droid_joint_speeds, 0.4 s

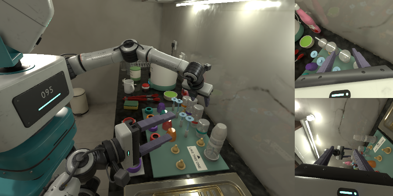R joints 57 45 -70 129 -8 -39 -16, 529 0 274, 77 63 0, 0 0 -100, 80. L joints 107 19 -122 51 -98 76 87, 706 342 179, 35 49 -80, 81 -58 0, 68. Torso joints 385. Base. Camera 498 -359 589, -9 86 -51, 99 12 3

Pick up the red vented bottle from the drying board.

[0.00, 0.00, 0.00, 0.00, 0.00, 0.00, 0.00, 0.37, -0.03, 0.00, -0.01, 0.00, -0.01, -0.02, 0.01, 0.47, 0.000, 0.000, 0.000, 0.000]
